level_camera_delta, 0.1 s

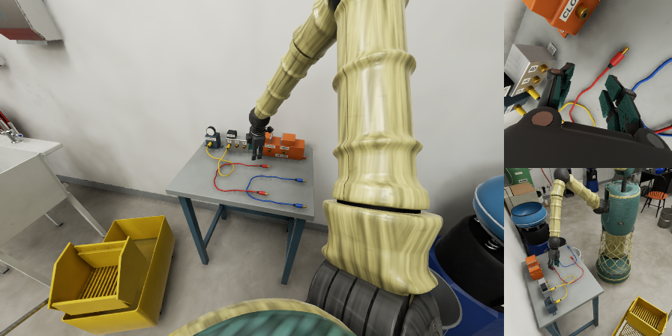R 15 534 790, -7 94 33, 25 33 -91, 56. Base. Head -40 39. Camera 628, 0 63 78, 100 0 0

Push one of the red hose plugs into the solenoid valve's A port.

R523509488495517504500 B500500500
